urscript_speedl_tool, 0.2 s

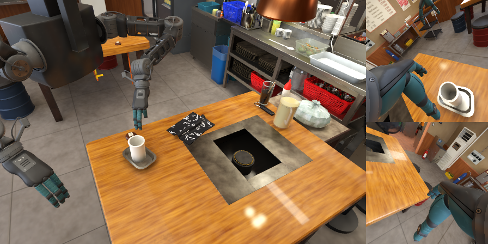R -377 575 368, 0 100 0, 89 0 -46, 96, tips 15 -12 123, 21 106 124, 4 106 125, -13 107 122. L -180 637 763, 0 100 -1, -1 1 100, 96, tips 15 12 123, 23 -105 124, 6 -106 125, -10 -40 66. Base. Camera 889, 1 65 76, 100 -2 0

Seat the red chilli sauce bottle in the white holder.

speedl(in_tool([0.000, 0.000, 0.000, 0.00, 0.00, 0.00]), a=5) # right
rq_move(0) # right
set_thumb([0.000, 0.000, 0.000]) # right
set_index([0.000, 0.000, 0.000]) # right
set_middle([0.000, 0.000, 0.000]) # right
set_ring([0.000, 0.000, 0.000]) # right
speedl(in_tool([0.000, 0.000, 0.000, 0.00, 0.00, 0.00]), a=5) # left
rq_move(0) # left
set_thumb([0.000, 0.000, 0.000]) # left
set_index([0.000, 0.000, 0.000]) # left
set_middle([0.000, 0.000, 0.000]) # left
set_ring([0.000, 0.000, 0.000]) # left
set_base([0.093, 0.136, 0.00])
